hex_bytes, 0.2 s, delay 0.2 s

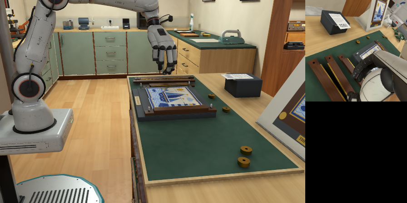R 54 265 1130, -5 99 11, 48 12 -87, 39, tips 21 36 176, 33 97 178, 9 96 178, -14 57 94, -30 55 84. Base. Camera 346, 0 36 93, 100 -1 0

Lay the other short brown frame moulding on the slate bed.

7C88307DC7E17A34D7B62800800800800800800800800800800800800800800800800800800
